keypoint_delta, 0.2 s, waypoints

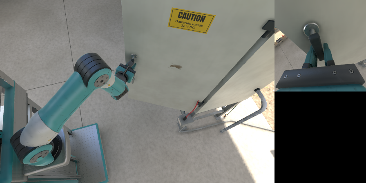R -16 789 561, 44 25 86, 87 12 -48, 20. Camera 1843, 2 89 45, 100 -2 0

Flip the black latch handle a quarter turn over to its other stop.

R498491500501510494463515514
